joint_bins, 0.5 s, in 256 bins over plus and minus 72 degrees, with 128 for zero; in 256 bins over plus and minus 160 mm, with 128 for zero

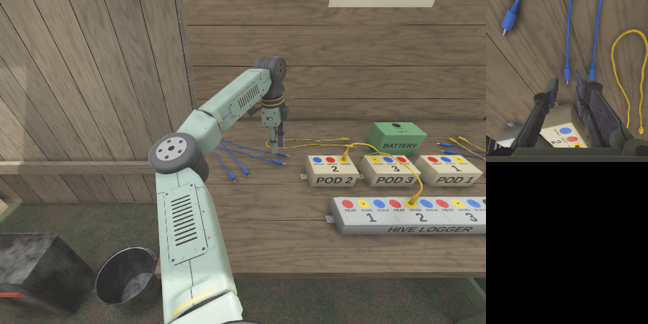R joints -26 96 77 65 80 101 -110, 835 -113 79, -7 -16 -99, 93 -38 0, 26. Torso joints 615. Base. Head 0 40. Camera 240 0 504, 77 0 -64, 0 -100 0

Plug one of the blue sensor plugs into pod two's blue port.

126 121 133 133 132 121 127 55 128 128 128 128 128 128
